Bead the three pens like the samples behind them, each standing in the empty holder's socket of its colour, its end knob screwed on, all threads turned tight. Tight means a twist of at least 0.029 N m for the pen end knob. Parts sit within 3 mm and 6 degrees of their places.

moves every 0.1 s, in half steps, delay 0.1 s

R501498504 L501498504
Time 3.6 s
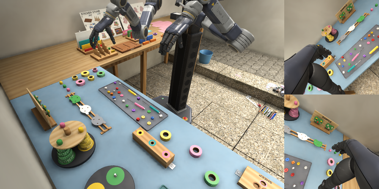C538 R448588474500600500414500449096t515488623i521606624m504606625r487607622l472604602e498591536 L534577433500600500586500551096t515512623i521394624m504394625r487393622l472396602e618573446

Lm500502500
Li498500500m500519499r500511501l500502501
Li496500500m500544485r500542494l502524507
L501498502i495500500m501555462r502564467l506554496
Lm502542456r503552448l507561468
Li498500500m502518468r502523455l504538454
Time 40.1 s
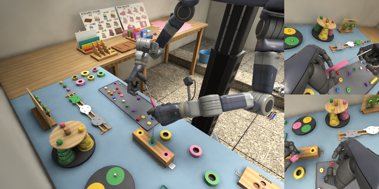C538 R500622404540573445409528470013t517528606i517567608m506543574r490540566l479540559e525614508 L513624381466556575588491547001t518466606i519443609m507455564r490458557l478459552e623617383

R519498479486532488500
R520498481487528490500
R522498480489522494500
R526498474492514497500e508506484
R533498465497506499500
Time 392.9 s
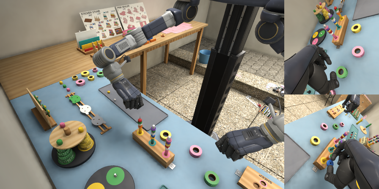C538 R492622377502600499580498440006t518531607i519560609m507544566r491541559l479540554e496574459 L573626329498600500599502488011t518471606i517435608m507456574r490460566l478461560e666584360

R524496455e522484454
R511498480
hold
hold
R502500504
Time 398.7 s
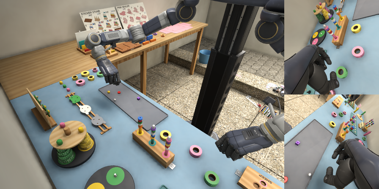C538 R461632436502600498569497427013t518527607i517567608m507544574r490540566l478539559e494586505 L573626329498600500599502488011t518471606i517435608m507456574r490460566l478461560e666584360

R495598513e512524488
R500578504e507516486
R501552502e505512487
R501526502e502506490
hold
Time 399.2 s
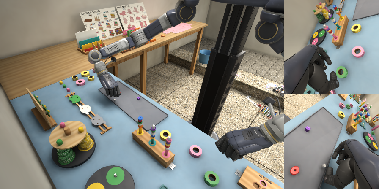C538 R460651438502600498568497427013t518527607i517567608m507544574r490540566l478539559e496591503 L573626329498600500599502488011t518471606i517435608m507456574r490460566l478461560e666584360

hold
R503498501
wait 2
R502498499
hold
R502498499
hold
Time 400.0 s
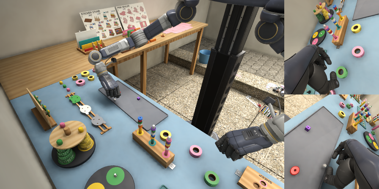C538 R460651437502600498568497427013t518527607i517567608m507544574r490540566l478539559e496591503 L573626329498600500599502488011t518471606i517435608m507456574r490460566l478461560e666584360

hold
hold
R502520504
R502542504
R503546501
R500536500
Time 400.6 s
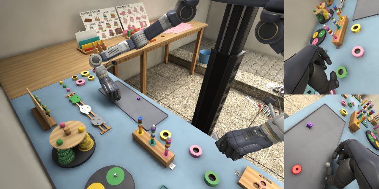C538 R460658437502600498568497427013t518527607i517567608m507544574r490540566l478539559e497593500 L573626329498600500599502488011t518471606i517435608m507456574r490460566l478461560e666584360

R501520502
hold
hold
hold
Rt500504500i501496500
Rt500505500i501495500
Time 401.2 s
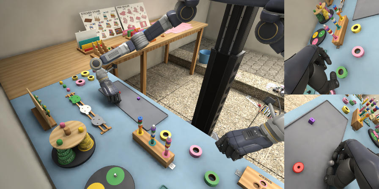C538 R460661437502600498568497427012t518528607i517566608m507544574r490540566l478539559e497593499 L573626329498600500599502488011t518471606i517435608m507456574r490460566l478461560e666584360

hold
Ri500495500
Ri500495500
Rt499502500i500495500
Rt500503500i501495500
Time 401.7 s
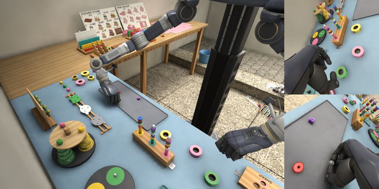C538 R460661437502600498568497427004t518532607i518558608m507544574r490540566l478539559e497593499 L573626329498600500599502488011t518471606i517435608m507456574r490460566l478461560e666584360

Rt500500499i500499499
Rt501502498i501498498m500500498r500500499l501500499
Rm500500497r500500497l501500497
R503498501t500503499i500497499m500500497
R503490501m500500497r500500497
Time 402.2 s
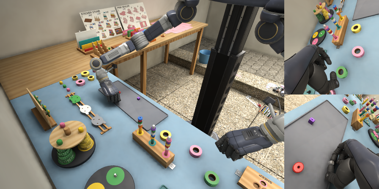C538 R460661437502600498568497427002t518534606i519558607m507544572r490540563l479539557e497593499 L573626329498600500599502488011t518471606i517435608m507456574r490460566l478461560e666584360

R503480501m500500497r500500497l500500498
R505466496500498500500m500500497l500501498
R510452487500496500500
R521446463500496500500m500500497r500501498l500501498e490484498
R535444438500494500500
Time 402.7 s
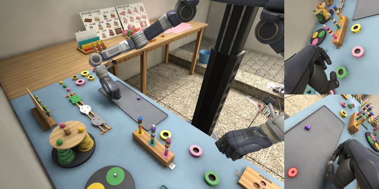C538 R463651433502600498570497429002t518534606i518557608m507544568r490540560l478540554e496591500 L573626329498600500599502488011t518471606i517435608m507456574r490460566l478461560e666584360

R541446426500494500500
R542448424500494500500
R542446424
R542446424498496501500e488478455
R542448424497494499500e487474449
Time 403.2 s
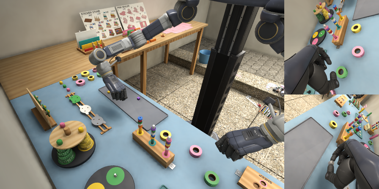C538 R474636411501600499574498432002t518534606i518557608m507544566r490541559l478540553e493587490 L573626329498600500599502488011t518471606i517435608m507456574r490460566l478461560e666584360

R542450424499494498500e489472444
R544456423500494500500e493474438
R545460420498494501500e500474433
R546466418498496501500e504472427
R545472416500496500500
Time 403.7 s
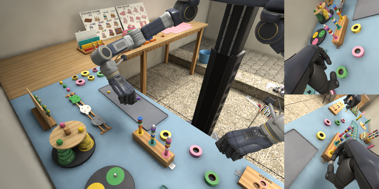C538 R486624388502600498577498437002t518534606i518557608m507544566r490541559l478540553e492579473 L573626329498600500599502488011t518471606i517435608m507456574r490460566l478461560e666584360

R546480418500494500500
R545486420498494501500
R535492438498496501500
R522496460
R513498484
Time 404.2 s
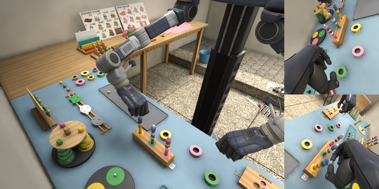C538 R496621369502600499580498440002t518534606i518557608m507544566r490541559l478540553e498573454 L573626328498600500599503488011t518471606i517435608m507456574r490460566l478461560e667584360

R504498498
hold
hold
hold
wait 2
R499500507
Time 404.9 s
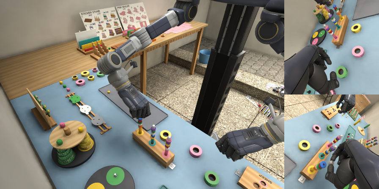C538 R497621368502600498580498440002t518534606i518557608m507544566r490541559l478540553e499573454 L573626328498600500599503488011t518471606i517435608m507456574r490460566l478461560e666584360

hold
R500498504
hold
hold
R508502508
R512508512
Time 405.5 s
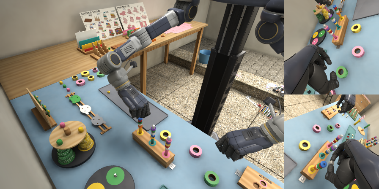C538 R497621369502600498580498440002t518534606i518557608m507544566r490541559l478540553e498574455 L573626328498600500599503488011t518471606i517435608m507456574r490460566l478461560e666584360

R506510510
R502508506
R501506502
R501506502
R500506504
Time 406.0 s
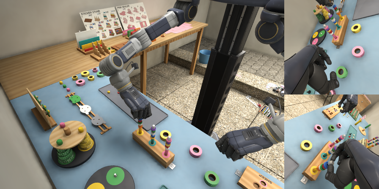C538 R498624370502600498580498440002t518534606i518557608m507544566r490541559l478540553e498576456 L573626328498600500599503488011t518471606i517435608m507456574r490460566l478461560e666584360

R500506504
R500506504
R502504504
R502502504
hold
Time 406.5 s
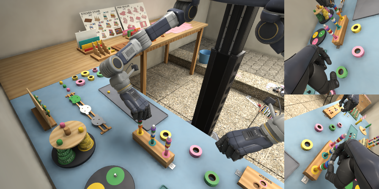C538 R498626370502600498580498440002t518534606i518557608m507544566r490541559l478540553e499577456 L573626329498600500599502488011t518471606i517435608m507456574r490460566l478461560e666584360

hold
hold
R500500504500536500500t501503498i501495497r500501499e484516539
R498500505500574500500m500501498l500501499
R499498507500588500500t501504498i501494497r500501498l500501498
R500498506497590499500t500504499m500501498r500501498e501544560
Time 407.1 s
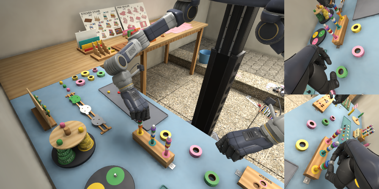C538 R497626370501600499553498415002t518534606i519557607m507545565r490542558l478541553e495582468 L573626328498600500599503488011t518471606i517435608m507456574r490460566l478461560e667584360

R502498506497590499500e523558538
R502498504499590498500
R499498503500590500500
R502498504500592500500
R502498504500596500500
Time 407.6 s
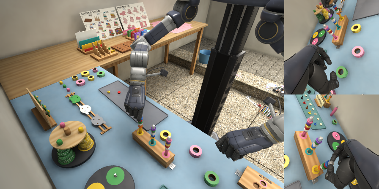C538 R497626371499600497471497404002t518533607i519557608m507545564r490542557l478541551e501593473 L573626329498600500599503488011t518471606i517435608m507456574r490460566l478461560e666584360

R500500504500600500500
R502500504503602501500
R502500506503602501500e535484414
R502500506502602499500
R502498506502602499500e543460406
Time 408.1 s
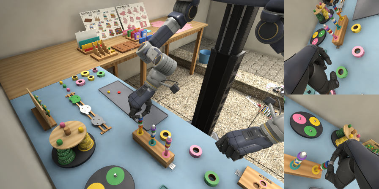C538 R497626371498600498405497468002t518533607i518557608m507545564r490542557l478541551e510593454 L573626328498600500599502488011t518471606i517435608m507456574r490460566l478461560e666584360

R504498505502600499500
R503498503502596499500
R505500502502588499500
R506498504501558502500
R504498505501522502500
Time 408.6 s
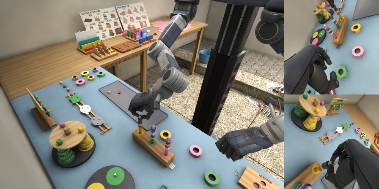C538 R498626371498600501415498553003t518533607i518557608m507545564r490542557l478541551e524581434 L573626328498600500599502488011t518471606i517435608m507456574r490460566l478461560e666584360

hold
hold
R500498504
hold
Rt500503498i500496498m500500499r500501499
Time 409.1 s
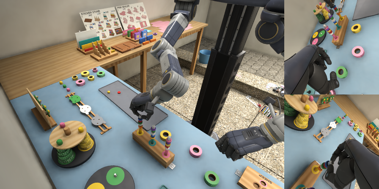C538 R498626371497600501418497557002t518533607i519557608m507545564r490542557l478541551e524580433 L573626329498600500599502488011t518471606i517435608m507456574r490460566l478461560e666584360

Rt500501500i500499500m500500499r500500499
Rt500499500i500501500m500500501r500499500
Rt500497501i500502500m500500501r500500501
Rt500496501i500503500
Rt500495500i499505499r500500501
Rt500498499i499505500m500499505r500499502l501499504
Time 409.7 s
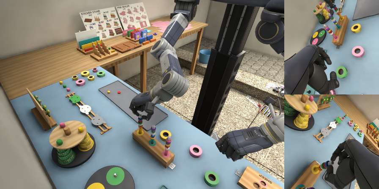C538 R498626371497600501418497557007t518530608i518560608m507545564r490542557l478541551e524580433 L573626329498600500599503488011t518471606i517435608m507456574r490460566l478461560e666584360

Rt500500499m500498507r500497504l500499503
R500498504499492498500m500499508r500499506l501497504
R497498503499460498500i500501500r500499505l500499504e468522533
R497498503500426500500m499500503r500500504l501499504
R498500505500408500500
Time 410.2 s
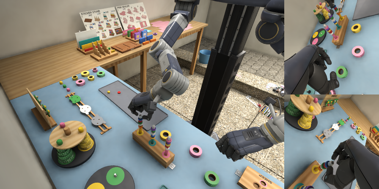C538 R498626371498600501407498538010t518529607i518564608m507544573r490540563l478539557e518586441 L573626328497600500599503488011t518471606i517435608m507456574r490460566l478461560e666584360

R499500503500402500500r500500502e443536582
R499498503500400500500m500500501l500500501
R501498502500398500500
R500498500498398501500e459514584
R500498500497400499500
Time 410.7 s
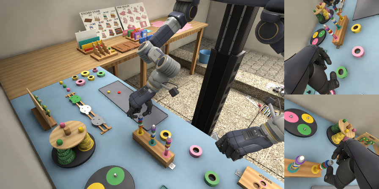C538 R497626371498600499416498446010t518529607i518565608m506543574r490540566l479539559e504593464 L573626329497600500599503488011t518471606i517435608m507456574r490460566l478461560e666584360

R498498501499402498500
R498498501500406500500
R497496499500410500500
R499496498499410498500
R499496498499412498500
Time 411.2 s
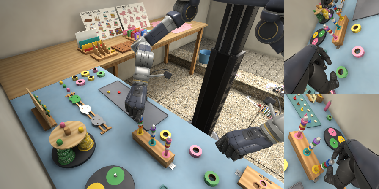C538 R497626371499600498491498400010t518529607i518565608m506543574r490540566l479539559e498590474 L573626329498600500599503488011t518471606i517435608m507456574r490460566l478461560e666584360

R500498500499412498500
R500498500500412500500
R500498500498412501500
R503498501500412500500
R504496500499436498500
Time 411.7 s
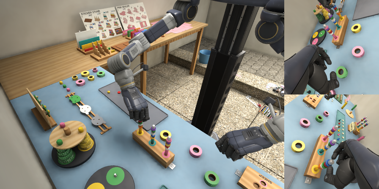C538 R497626370501600499568498427010t518529607i518565608m506543574r490540566l479539559e499579458 L573626329498600500599502488011t518471606i517435608m507456574r490460566l478461560e666584360

R504494500497474499500
hold
R499500507
hold
hold
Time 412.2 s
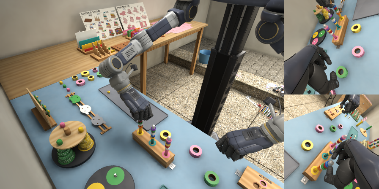C538 R498625370502600498582497442010t518529607i518565608m506543574r490540566l479539559e500577454 L573626329498600500599502488011t518471606i517435608m507456574r490460566l478461560e667584360

Rt499505500i500495500
hold
Ri501495500
Rt500502500i501495500
Ri501495500
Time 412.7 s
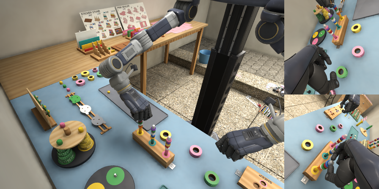C538 R498625370502600498581497442003t517533607i518560608m506543574r490540566l479539559e500577454 L573626328498600500599503488011t518471606i517435608m507456574r490460566l478461560e666584360

Rt501497499i500499499
Rt501500498i500498498m500500499r500500499l500500499
Rt500503497i500497497m500500497r500500497l501500497
R500498504500510500500t500504498e492500512
R500500504501544502500t500504499i501496499m500500497r500500497l501501497
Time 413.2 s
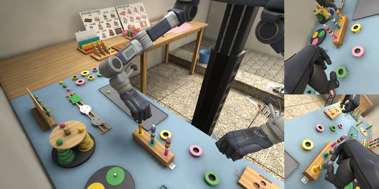C538 R498625370502600498581497441002t518533605i519557607m506543572r490540564l479539558e499577456 L573626328498600500599503488011t518471606i517435608m507456574r490460566l478461560e666584360

R498500505500576500500i501495498m500500497r500500497l501501497
R499498507499588498500m500500497
R500498506500590500500m500500497r500500497l500500498e504546557
R502498504500590500500m500500497r500500497l500500498
R501498502497590499500
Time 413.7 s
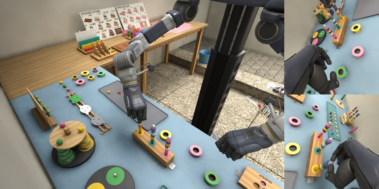C538 R497626371500600498520498402001t518534606i519557608m506543568r491540560l479540554e498589473 L573626329498600500599502488011t518471606i517435608m507456574r490460566l478461560e666584360

R502498504498590501500m500500497r499501498l500501498
R502498504500592500500
R502498504500594500500
R500500504500596500500m500501498r500501499l500501499
R500500504500598500500
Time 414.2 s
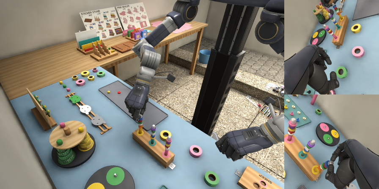C538 R497625371499600498438497422001t518534606i519557608m506543564r490541557l479541552e504595467 L573626329498600500599502488011t518471606i517435608m507456574r490460566l478461560e666584360

R502500504502598499500
R502498504503598501500m500501499r500501499e537472413
R502500506503598501500e536458411
R504498505502598499500
R504498505502598499500
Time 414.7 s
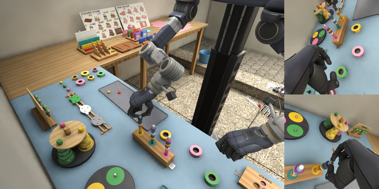C538 R497626371497600499400497503002t518534606i519557608m506545562r490542556l478542551e515588445 L573626328498600500599502488011t518471606i517435608m507456574r490460566l478461560e666584360

R504498505500570500500
R504498505500530500500
hold
hold
hold
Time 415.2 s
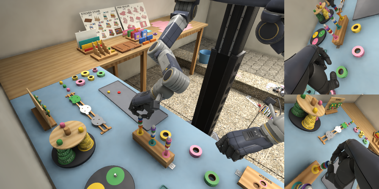C538 R498625372498600501410498544002t518534606i519557608m506545562r490542556l478542551e521584437 L573626329498600500599502488011t518471606i517435608m507456574r490460566l478461560e666584360

hold
Ri500496499r500501500
Rt500501499i500498499
Rt500499500i500501500r500499500
Rt500498500i500502499r500499500
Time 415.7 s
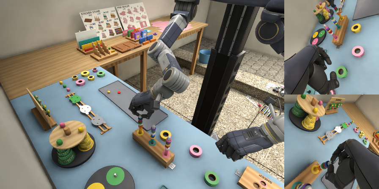C538 R498625371498600501410498543003t518534606i518558608m506545562r490543556l478542551e521584437 L573626328498600500599503488011t518471606i517435608m507456574r490460566l478461560e666584360

Rt500496501i500503500
Rt500495501i500504500
Rt500497500i500505500m500499502r500500501l500499501
Ri499504500m500499506r500498503
R501498502500496500500t500501499r500499506l500498505
